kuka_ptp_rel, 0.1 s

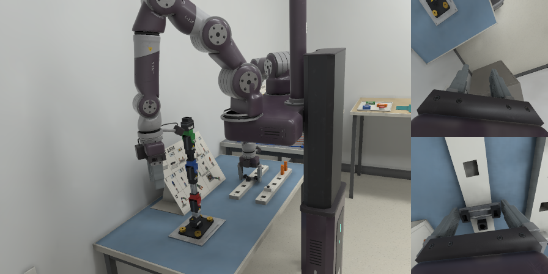R joints 42 98 12 69 -1 1 -130, 308 -409 23, -1 0 -100, -100 0 1, 94. L joints 52 32 9 131 2 8 -3, 235 412 373, 0 -1 -100, -78 62 0, 48. Torso joints 903. Base. Camera -364 1106 762, 50 -82 -29, -86 -50 -8

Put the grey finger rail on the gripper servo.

R: PTP_REL {A1 0.03, A2 -0.08, A3 0.11, A4 -0.12, A5 -0.63, A6 0.18, A7 0.59}
R: GRIP(61.0)
